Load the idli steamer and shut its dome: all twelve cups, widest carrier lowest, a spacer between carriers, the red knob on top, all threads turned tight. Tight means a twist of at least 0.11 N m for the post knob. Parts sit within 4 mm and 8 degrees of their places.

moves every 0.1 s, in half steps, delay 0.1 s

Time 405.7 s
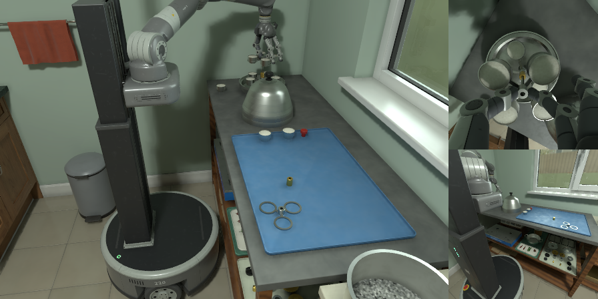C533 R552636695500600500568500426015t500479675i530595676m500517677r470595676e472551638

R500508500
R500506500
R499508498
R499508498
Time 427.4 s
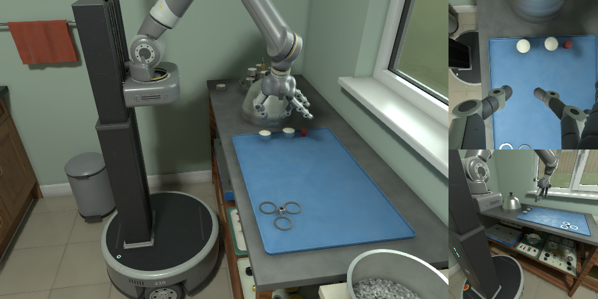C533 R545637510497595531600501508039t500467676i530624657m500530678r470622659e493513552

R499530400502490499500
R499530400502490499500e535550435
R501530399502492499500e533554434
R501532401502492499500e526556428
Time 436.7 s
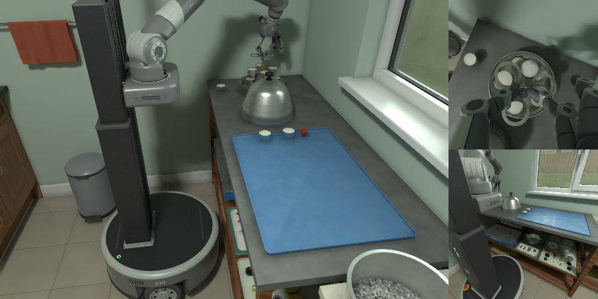C533 R552631694484594531588500548015t500479675i530594676m500517678r470595676e485537621

R502518499500494500500
R501522497
R499526498
R500524500
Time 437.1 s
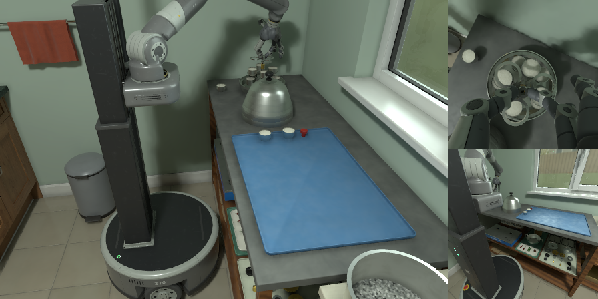C533 R552635694482594530586500550015t500479675i530594676m500517678r470595676e486540622

R500520500
R500512500
R500506500
R500504500
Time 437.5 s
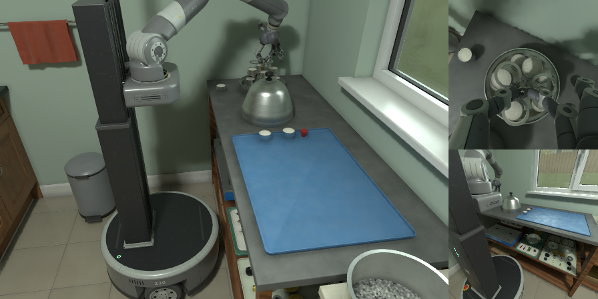C533 R552639694483594530586500550015t500479675i530594676m500517678r470595676e487541622

hold
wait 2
Rt500508497m500487495
R500500500t500503499m500496498
Rt500499500m500501500
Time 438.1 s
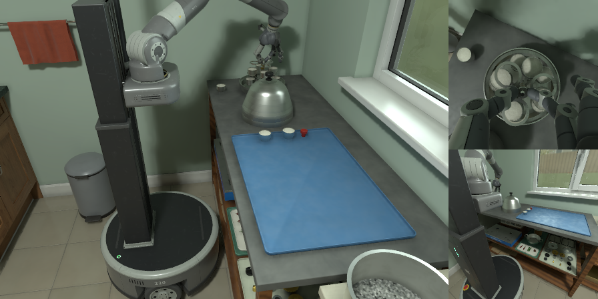C533 R552640694483594530586500550016t500479675i530594676m500518678r470595676e487541622

R500496500t500498500m500502500
R500486500t500497500m500503500
R501474497t500496500m500504500
R505460485t500488500i500515492m500513500r500514493
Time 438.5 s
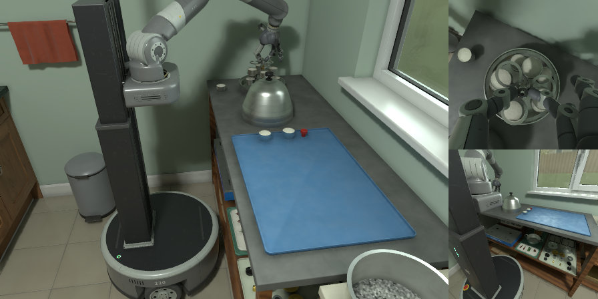C533 R552638694483594530586500550021t500476676i530594676m500520678r470595676e486540621

R511450468t500486500i500520489m500516500r500517491
R524456438t500488500i500523485r500517490
R533472411498498501500i500516489r500516489e507468467
R539484400497496499500i500511492r500513490e511476468
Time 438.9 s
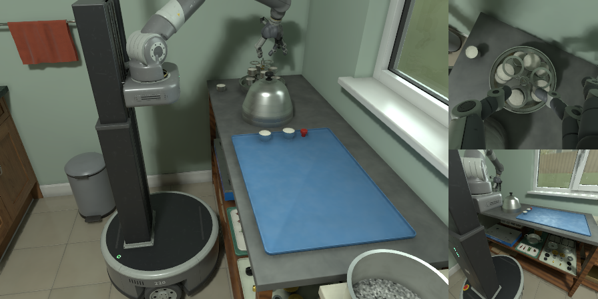C533 R557628682483594530586500550050t500462676i530618662m500536678r470615665e487532615

R542490401495494498500i500506495r500509492
R542492401493492498500r500505496
R542494401493492498500i500502498
R540498402492492497500
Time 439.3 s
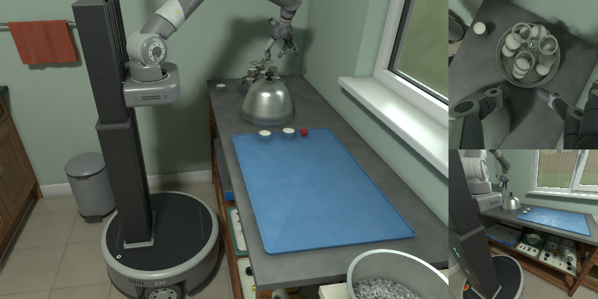C533 R567626660483595526584500555052t500461676i530622660m500537678r470625657e491529607

R537500400492490495500i500504496
R537502400492490495500
R535506399492490495500
R532510398492488495500i500504496e512496476
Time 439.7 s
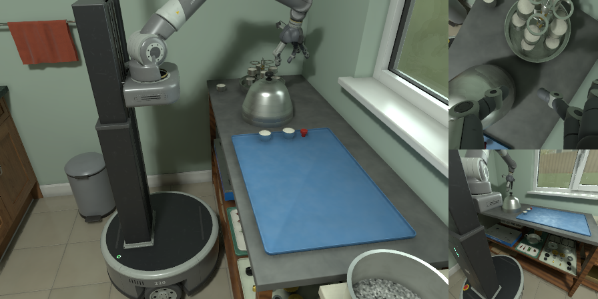C533 R575627637486597519579500561052t500461676i530622660m500537678r470625657e495527600

R528514398492488495500i500503497
R522518400492490495500
R520522399491490493500
R517524397493488492500
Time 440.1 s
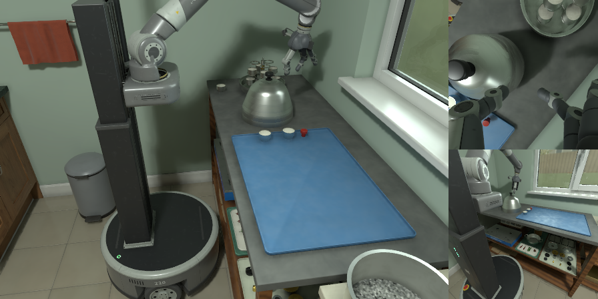C533 R580631615489599512574500568052t500461676i530621660m500537678r470625657e497526594

R513526399493488494500
R511532398492490495500i500503497e509498478
R507536399491490493500e507500480
R506540402493490492500e510500475
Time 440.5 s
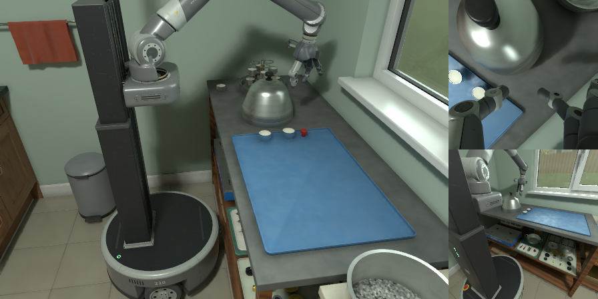C533 R583638592493600506567500574052t500461676i530620661m500537678r470625657e499525588

R504542402495490493500i500503497
R503548405495492493500
R502554409493492494500i500503497
R500558421493492494500i500503497
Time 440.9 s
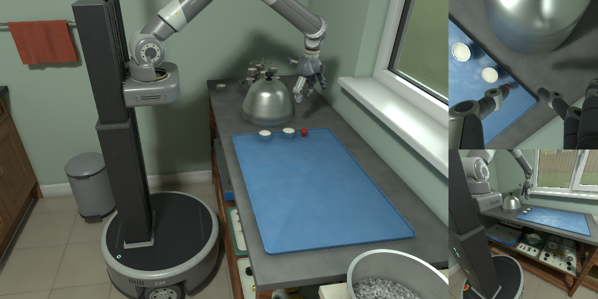C533 R584647573497600503563500578052t500461676i530619662m500537678r470625657e503527580

R499560436496494495500i500503497
R499554458497496497500i500506494
R500540478499498496500
R500522494
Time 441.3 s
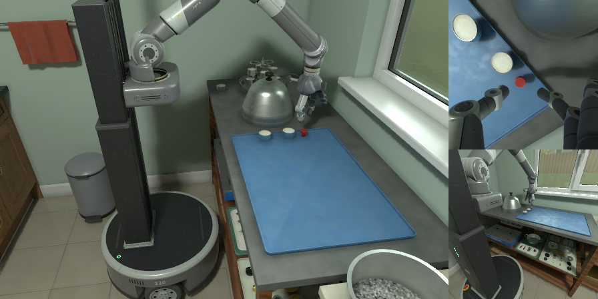C533 R584659561499600500559500581052t500461676i530618663m500537678r470625657e508531576

hold
hold
hold
R500522500t500505500m500495500
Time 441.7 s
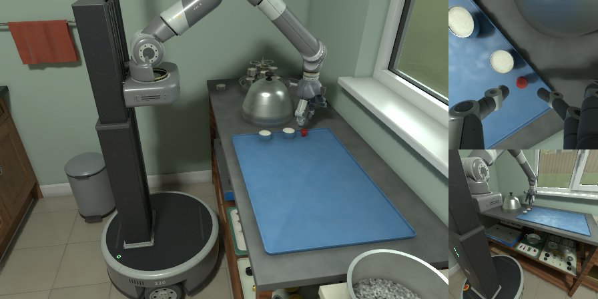C533 R584661561500600500559500581052t500461676i530619662m500537678r470625657e508531576

R501542497e517528506
R501548497
R502542499t500505500m500495500
R499532498t500505500
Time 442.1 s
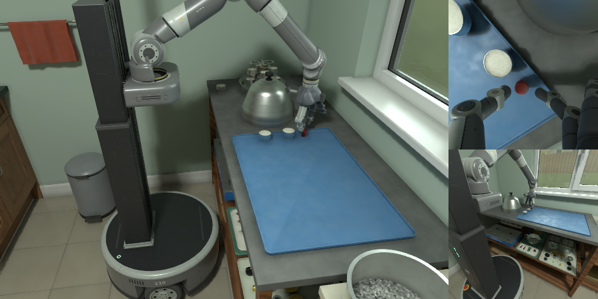C533 R585671560500600500559500581042t500466676i530619662m500532678r470625657e511537577

R499522498t500505500m500496500
R500510500t500505500m500496500
Rt500505500m500496500
R501500502t500505500m500496500
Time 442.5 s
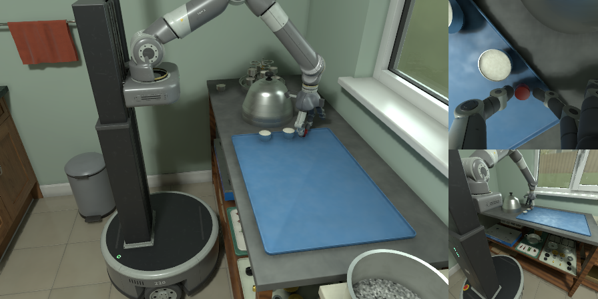C533 R585673560500600500559500581030t500473676i530619662m500526678r470625657e512539577

Rt500504500m500496500
Rt500504500m500496500
Rt500501500m500499500
Rt500504499i500504496m500493498r500498501
Rt500508497i500501500m500486495r500494505
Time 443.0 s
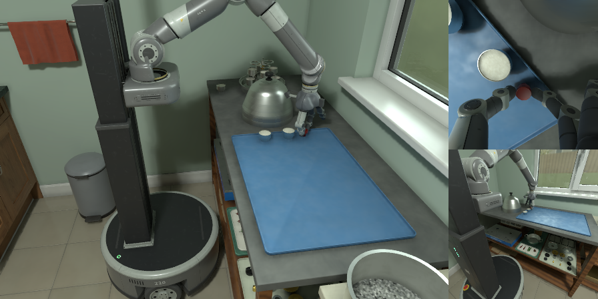C533 R585674560500600500559500581026t500475676i530619662m500524678r470624658e512539577

Rt500511496i500496503m500483494r500493506
Ri500494505r500492506
Rt500511496i500492506m500483494r500492506
Ri500492505r500492506
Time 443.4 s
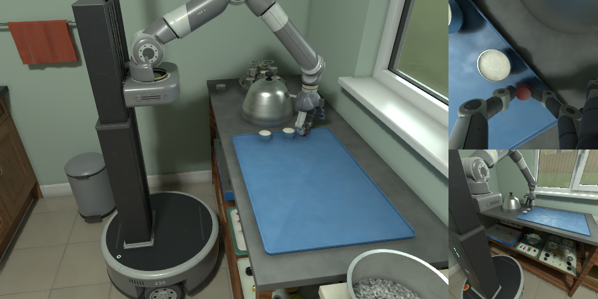C533 R585674560500600500559500581023t500476675i530613667m500523677r470615665e512539577

Ri500494504r500492505
R500496500i500495503r500492505
R501482504i500494504r500492505
R504464511i500495503r500492505
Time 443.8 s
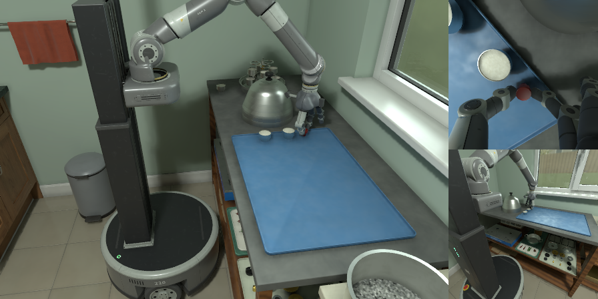C533 R585671561500600500559499581023t500476675i530604672m500523677r470604672e512538577

R508448533r500492504
R512436555
R513434574498498501500
R511438586498496501500i500499500r500497501
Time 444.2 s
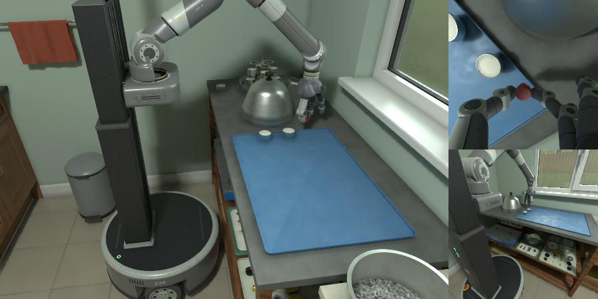C533 R587659572501600500559500581023t500476675i530602674m500523677r470597675e507532582

R505446592500492500500
R501448594500490500500i500498501
R494450596500488500500i500496502e473488542
R490454598501486502500e472488540
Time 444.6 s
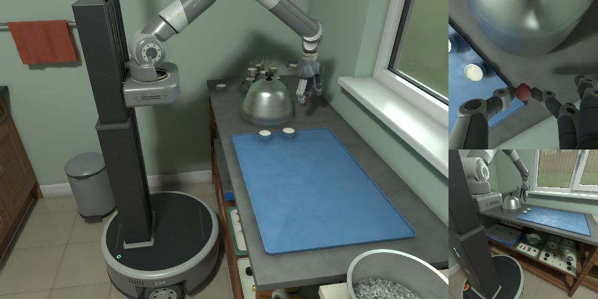C533 R587647592501600500553500585023t500476675i530600674m500523677r470595676e501529591

R484456598501484502500e472486534
R480456595500484500500e471486530
R476458595500484500500e471488530
R472460596500484500500e473490530
